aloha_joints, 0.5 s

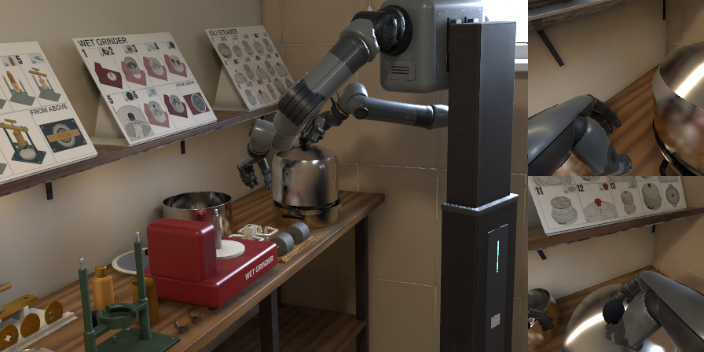R joints 6 18 -51 112 -11 -61 96, 491 52 1061, 14 63 -77, 94 -34 -10, 8, tips 16 28 122, 25 60 124, 6 45 63, -14 43 56. L joints 3 60 -42 108 25 -33 63, 505 245 960, -1 -33 -94, -100 -4 3, 46, tips 17 -15 124, 26 -77 124, 6 -78 125, -13 -40 66. Torso joints 879. Base. Camera -1095 1672 1473, 72 -65 -22, -68 -74 -4
[0.051, 1.039, -0.725, 1.883, 0.442, -0.575, 1.094, 0.48, 0.017, -0.015, 0.124, 0.026, -0.077, 0.124, 0.006, -0.078, 0.125, -0.013, -0.040, 0.066, 0.108, 0.314, -0.884, 1.959, -0.186, -1.073, 1.673, 0.09, 0.016, 0.028, 0.122, 0.025, 0.060, 0.124, 0.006, 0.045, 0.063, -0.014, 0.043, 0.056, 0.879, 0.000, 0.000, 0.000]

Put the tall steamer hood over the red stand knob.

[0.049, 1.039, -0.724, 1.884, 0.441, -0.574, 1.095, 0.48, 0.017, -0.015, 0.124, 0.026, -0.078, 0.124, 0.006, -0.078, 0.125, -0.013, -0.040, 0.066, 0.087, 0.312, -0.898, 1.971, -0.213, -1.073, 1.680, 0.00, 0.020, 0.041, 0.119, 0.024, 0.048, 0.119, 0.006, 0.045, 0.063, -0.013, 0.043, 0.056, 0.880, 0.000, 0.000, 0.000]
